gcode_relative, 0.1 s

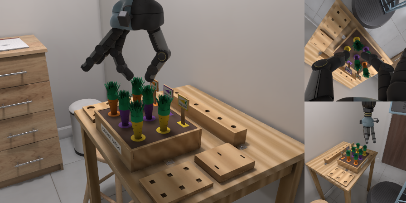R 386 125 252, 0 0 -100, -82 58 0, 29, tips 0 -27 176, 30 125 157, 0 25 178, -30 125 157. Camera 217 -503 472, 28 87 -42, 95 -31 0

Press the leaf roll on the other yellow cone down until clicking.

G91 G1 X7.0 Y-15.4 Z9.9 A0.0 B0.0 C3.2 S49.4
M100 (thumb) 0.0 -3.3 0.0
M100 (middle) 0.0 3.5 0.0
